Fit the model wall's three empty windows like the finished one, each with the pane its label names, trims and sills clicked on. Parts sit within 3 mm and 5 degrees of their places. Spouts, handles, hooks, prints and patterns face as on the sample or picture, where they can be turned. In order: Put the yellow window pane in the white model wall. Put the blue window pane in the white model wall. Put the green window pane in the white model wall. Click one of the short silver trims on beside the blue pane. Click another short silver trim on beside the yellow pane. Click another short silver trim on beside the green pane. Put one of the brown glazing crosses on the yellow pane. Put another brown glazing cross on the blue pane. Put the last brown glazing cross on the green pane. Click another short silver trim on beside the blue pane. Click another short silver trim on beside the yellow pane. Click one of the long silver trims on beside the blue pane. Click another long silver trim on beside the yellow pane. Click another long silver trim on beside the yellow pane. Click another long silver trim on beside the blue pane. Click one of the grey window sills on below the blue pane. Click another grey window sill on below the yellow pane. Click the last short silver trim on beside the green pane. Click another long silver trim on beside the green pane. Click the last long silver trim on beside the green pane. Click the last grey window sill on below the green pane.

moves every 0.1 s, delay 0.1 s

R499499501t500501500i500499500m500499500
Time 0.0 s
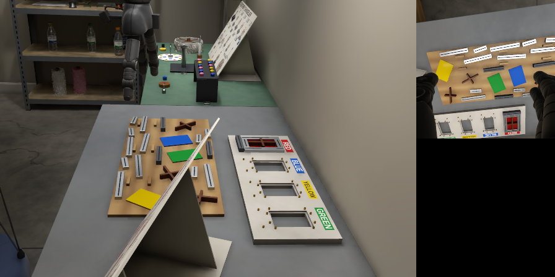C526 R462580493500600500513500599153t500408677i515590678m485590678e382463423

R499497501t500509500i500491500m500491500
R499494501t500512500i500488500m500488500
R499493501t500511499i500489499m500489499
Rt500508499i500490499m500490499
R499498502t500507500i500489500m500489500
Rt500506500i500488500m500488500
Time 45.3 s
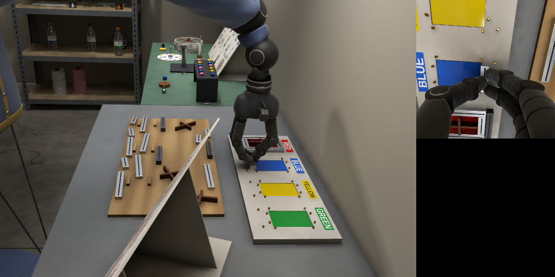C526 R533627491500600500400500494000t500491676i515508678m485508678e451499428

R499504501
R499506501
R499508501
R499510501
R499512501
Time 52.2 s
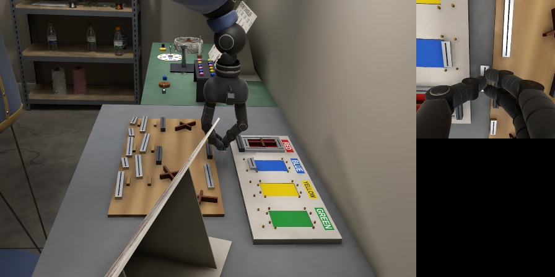C526 R515621497499600500400499497000t500491676i515508678m485508678e447493421

R527499453499499500500
R527500454499498500500e501514484
R525505458e503522482
R521508463
R515508474499499499500
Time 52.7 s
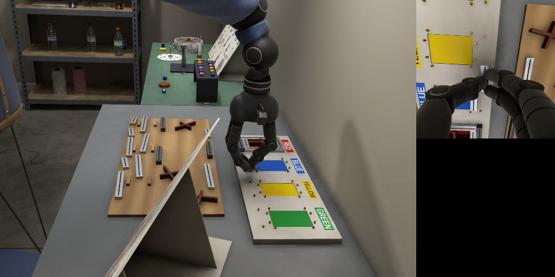C526 R530622471499600500400499495000t500491676i515508678m485508678e445498411

R509504486
R503501495
hold
hold
hold
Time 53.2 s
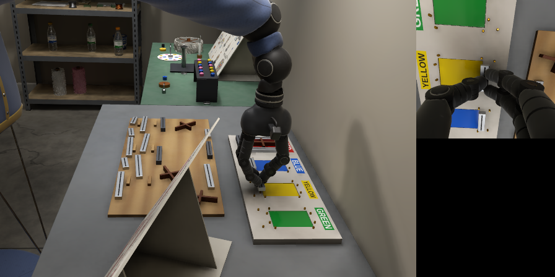C526 R535625463500600500400500494000t500491676i515508678m485508678e445501409

R499500501
R498502500
R498503500
R499502501
R499501501
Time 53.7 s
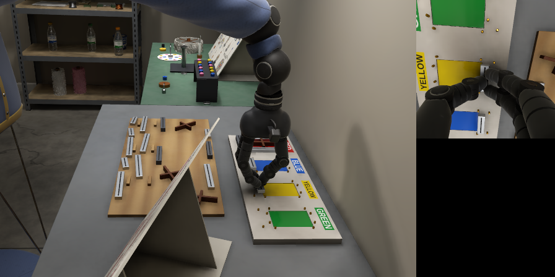C526 R535626463500600500400500494000t500491676i515508678m485508678e445502409

R499502501
R499503501
R499504501e504511498
R499504501e505515496
R499506501e505517495
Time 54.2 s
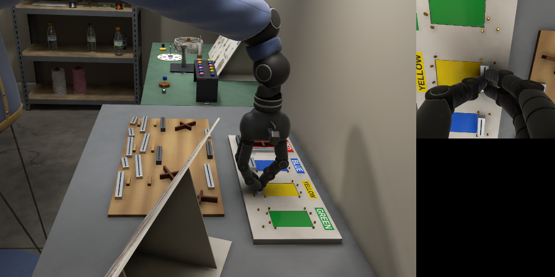C526 R535627463500600500400500494000t500491676i515508678m485508678e446503408

R499508501
R499511501
R499513501
R499514500
R499516500
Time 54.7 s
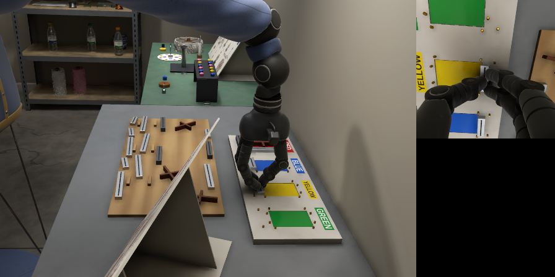C526 R535628463501600500400501494000t500491676i515508678m485508677e447506407

R499518500
R500500501500500500500
hold
hold
R499500501
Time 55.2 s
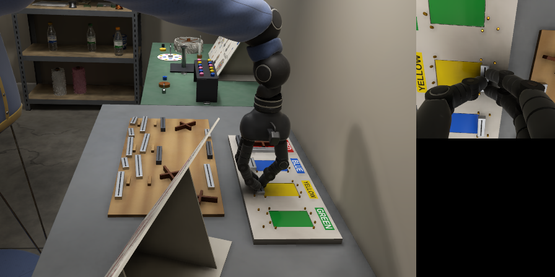C526 R535628463500600499400500494000t500491676i515508678m485508678e447506407

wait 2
R499499500
R499497500
R499496500
R499495500500500500500
hold
R499495501
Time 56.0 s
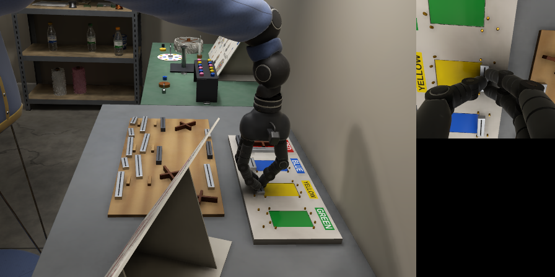C526 R535628463500600500400500494000t500491676i515508678m485508677e446506406

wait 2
R499496501t500512494i500491495m500491496
Rt500504497i500498498m500498498
R499495501t500494500i500507500m500506500
R499494501t500491501i500510501m500509501
R499493501t500490501i500510501m500510501
R499492502t500495501i500505501m500505501
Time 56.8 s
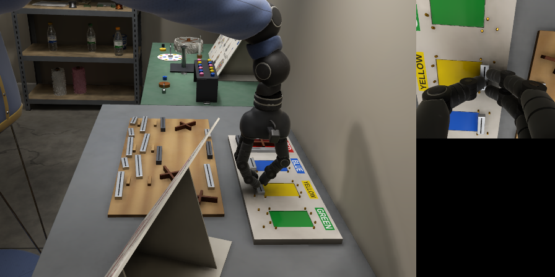C526 R535626463501600500400501494003t500486676i515512678m485512677e446505406

R497490506i500502500
R494490513
R489493524
R485497535
R482499543e508500518
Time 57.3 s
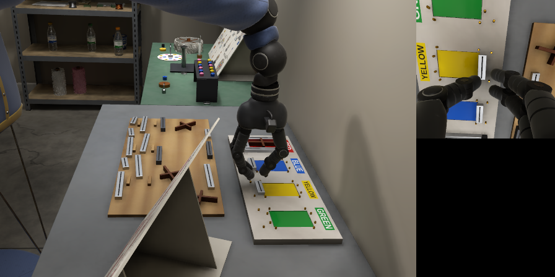C526 R532622468501600500400501494013t500481677i515517678m485517678e446503408

R480499547e508500520
R479498549e509501522
R479499548e509503522
R479498549501499501500e509503524
R479499548e509503525
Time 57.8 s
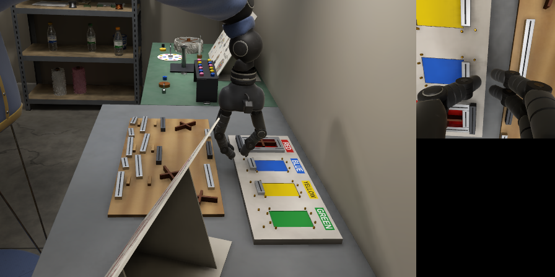C526 R522622493501600499400501494013t500481677i515517678m485517678e450502418

R479499549
R479499549
R479499549
R480501548
R481504544e507505530
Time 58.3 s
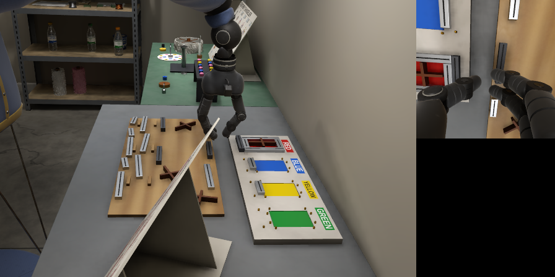C526 R512622520500600500400500493013t500481677i515517678m485517678e454503433

R483506538
R488505527
R493504517
R496501508
hold
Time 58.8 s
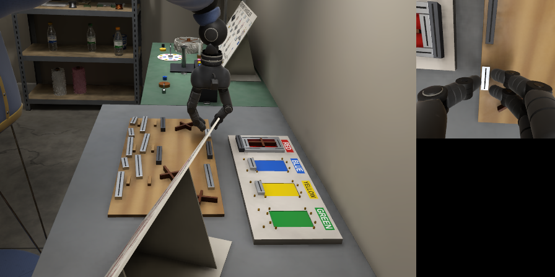C526 R505626537500600500400500493013t500481677i515517678m485517678e457505445

R499499501
hold
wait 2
R499502501
R499505501t500505500i500495500m500495500
R500507501t500506500i500494500
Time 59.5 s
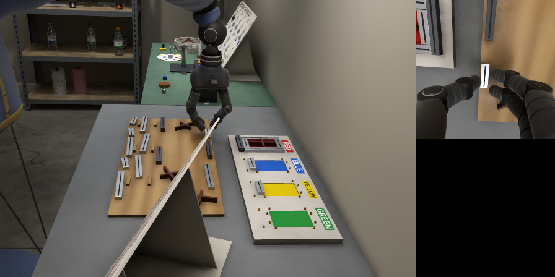C526 R505626538500600500400500493013t500481677i515517678m485517678e457505446

R500506501t500506500m500494500
R499505501t500506500i500494500m500494500
R499503501t500505500i500494500m500494500
Rt500503499i500497499m500498499
Rt500509496i500492497m500493497
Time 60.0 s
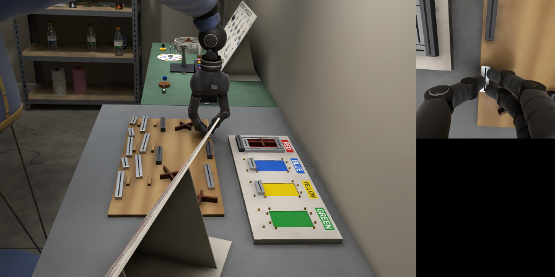C526 R505629538500600500400500493000t500489677i515510679m485510679e458507446

Rt500514493i500488495m500489495
Rt500515493i500488495m500488495
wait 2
R499498501
R499495501
R499490501
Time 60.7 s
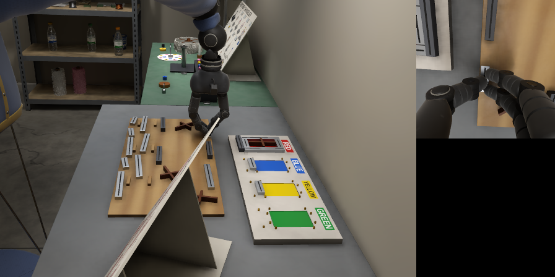C526 R505629538500600500400500493000t500492676i515508678m485508678e458507446

R499486500
R501485495
R504486487
R508488475
R511491464e494493476
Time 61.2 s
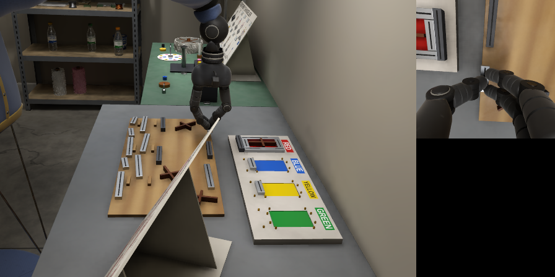C526 R506623534500600500400500493000t500492676i515508678m485508678e456504443

R514495456
R516497451
R516499449
R516499450
R516499450e491500472
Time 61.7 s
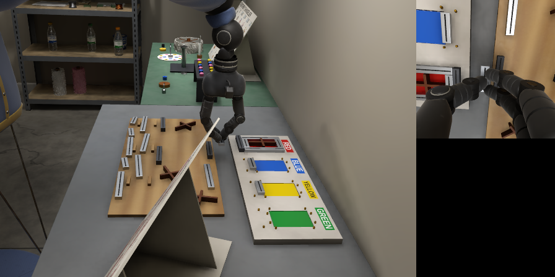C526 R514621508500600501400500493000t500492676i515508678m485508678e452502426

R516498449e491499474
R516498450e491501474
R516499450e492502476
R516499450
R516498450
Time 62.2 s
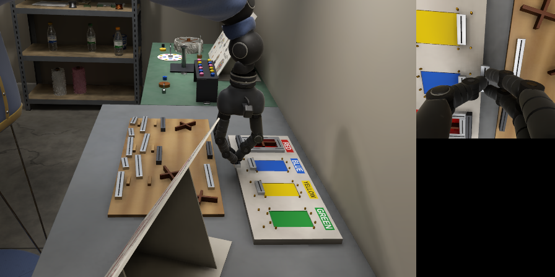C526 R523621479500600501400500493000t500492676i515508678m485508678e446501410

R516499449
R516498449
R516499450e494503486
R516501451
R515504455
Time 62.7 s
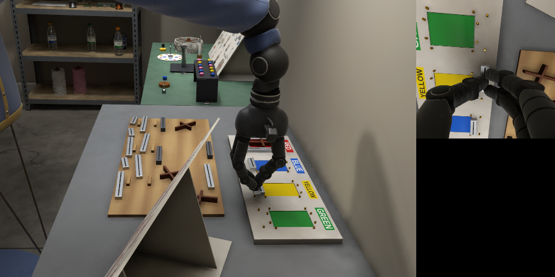C526 R532621451499600501400499493000t500492676i515508678m485508678e441502398

R512507460
R508507471
R505505484
R502502494
hold
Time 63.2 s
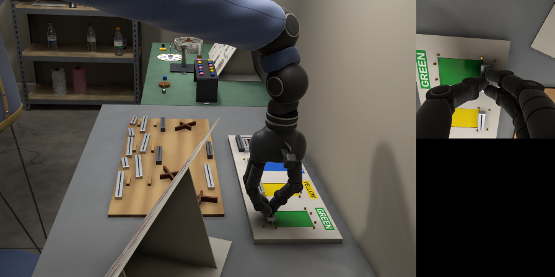C526 R537625434499600501400499493000t500492676i515508678m485508678e439506393

hold
hold
R498500500499500499500
R498502500
hold
R499501501
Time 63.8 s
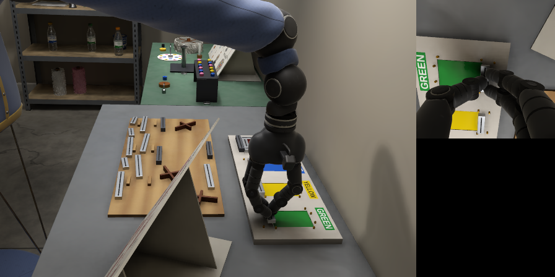C526 R537626434500600500400500493000t500492676i515508678m485508678e439506393

R499501501
R499502501
R499503501
R499505501
R499505500
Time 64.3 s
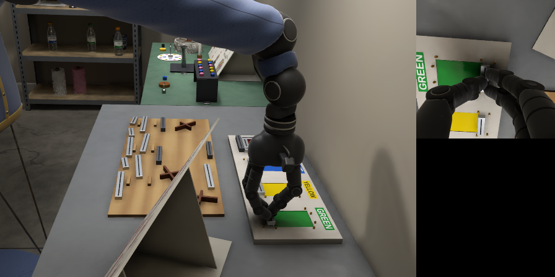C526 R537627434500600500400500493000t500491676i515508678m485508678e440507393

R499507500
R499509500
R499511500
R499513500
R499515500
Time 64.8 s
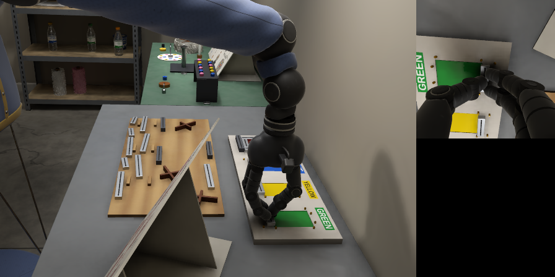C526 R537628434501600500400501493000t500491676i515508678m485508678e440508393

R499517500
R499519500
R500500500
hold
hold
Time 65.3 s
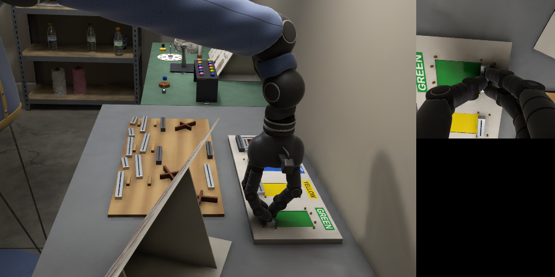C526 R537628434500600500400500493000t500492676i515509678m485509678e440508393

hold
hold
hold
R498499500
R498497500
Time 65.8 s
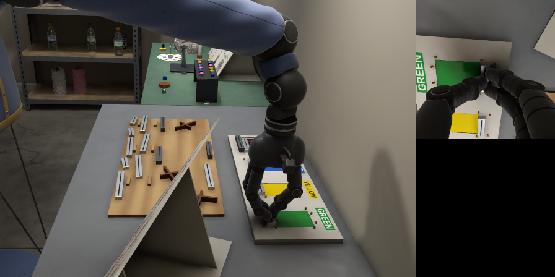C526 R537628434500600500400500493000t500492676i515508678m485508678e440508393

hold
R498496500
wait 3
Rt500512494i500490496m500490496
R499497501t500504497i500498498m500498498
R499496501t500494499i500506499m500506499
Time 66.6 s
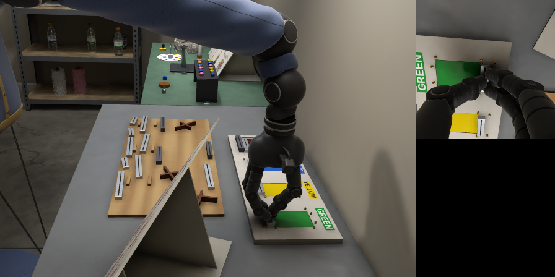C526 R537627434500600500400500493000t500491677i515508678m485508678e439507392

R499494501t500490500i500509500m500509500
R499492501t500489501i500510501m500510501
R499491502t500494501i500505501m500505501
R496489504500502500500t500491500i500509500m500509500
R490489507500503500500
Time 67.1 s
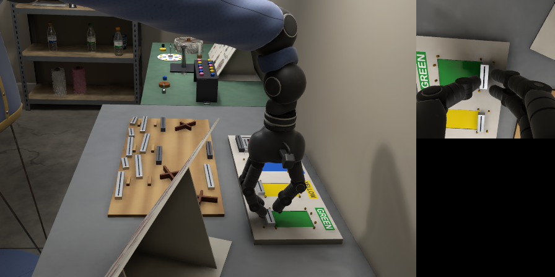C526 R536624434500600499400500493014t500481677i515517678m485517678e439506392

R483492513500503500500
R476496520500504500500t500498500
R472499526500505501500
R469499529500505501500e497499496
R466500526500505500500e495498493
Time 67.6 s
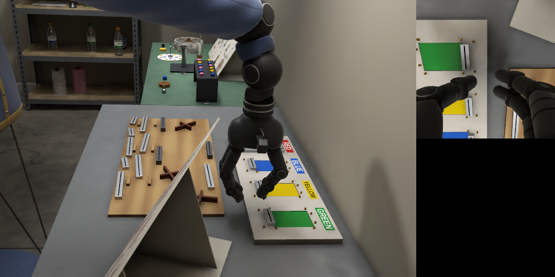C526 R525622444500600499400500501028t500474676i515524678m485524678e436504389

R464501521500505500500e493501489
R463503512501505501500e492504486
R467505503501504501500
R476504499500504501500
R485503498500503501500
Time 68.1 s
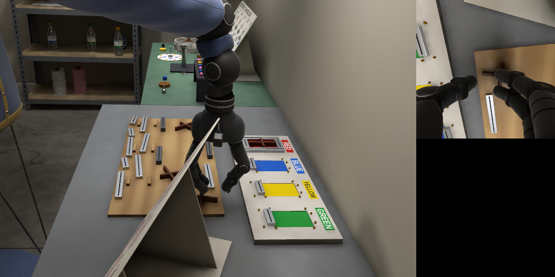C526 R507624451501600500401501510028t500474676i515524678m485524678e431503382

R493501500
hold
R499498501
hold
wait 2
R499501500500501500500
